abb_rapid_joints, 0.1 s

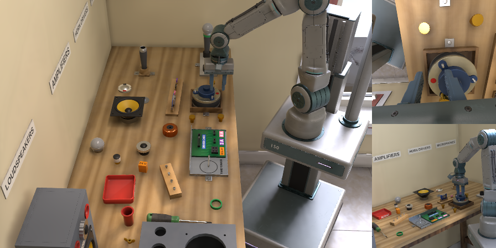R joints 118 3 43 126 -3 51 77, 148 -343 113, 0 -1 -100, 51 -86 1, 35. Torso joints 395. Base. Camera 1470 294 1153, -66 -39 -64, -51 86 0
MoveAbsJ [117.6,3.3,43.3,125.8,-3.1,51.4,77.2], vmax, fine, tool0;
g_MoveTo 35.1;
Set_torso [395.1];
Set_base [0.0,0.0,0.0];

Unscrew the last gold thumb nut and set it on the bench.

MoveAbsJ [120.6,5.8,43.6,123.6,-5.4,52.0,102.7], vmax, fine, tool0;
Set_base [0.1,0.0,0.0];
